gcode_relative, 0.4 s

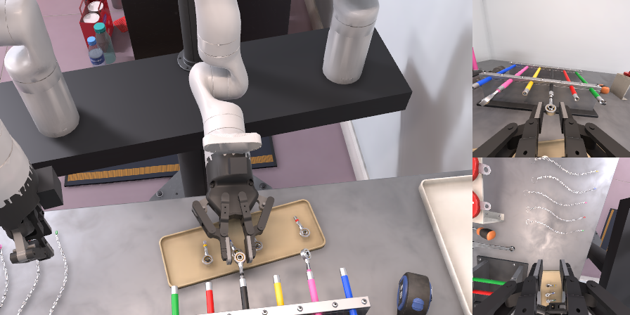R 495 -289 1016, 0 0 -100, -100 -6 0, 27. L 514 -31 898, 98 -12 -14, -10 -99 11, 25. Camera 836 -104 1609, -56 13 -82, 23 97 -1

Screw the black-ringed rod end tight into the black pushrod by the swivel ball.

T2 G91 G1 X0.1 Y0.4 Z0.1 A-24.9 B3.5 C3.3 S24.6
